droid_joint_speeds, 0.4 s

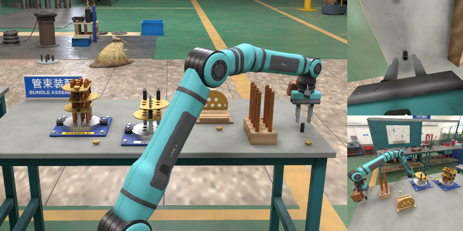R joints 72 29 73 0 78 -53, 335 -836 55, 0 0 -100, 33 94 0, 36. Base. Camera -1176 277 680, 89 -32 -32, -34 -94 0

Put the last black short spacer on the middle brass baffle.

[0.00, 0.00, 0.03, 0.00, -0.04, 0.00, 0.67, 0.000, 0.000, 0.000]
